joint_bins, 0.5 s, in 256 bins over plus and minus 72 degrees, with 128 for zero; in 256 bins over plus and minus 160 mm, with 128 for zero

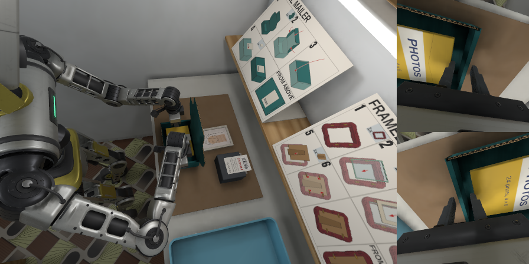R joints 55 38 -70 104 56 -93 71, 435 -160 89, 11 -6 -99, 19 98 -4, 32. L joints 35 -2 -33 85 15 -112 26, 470 45 89, 9 2 -100, 17 99 3, 33. Torso joints 452. Base. Camera 332 -406 865, 25 41 -88, 93 -36 10

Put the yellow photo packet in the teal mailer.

120 125 124 118 119 139 125 79 122 129 126 118 125 143 126 83 128 128 128 128
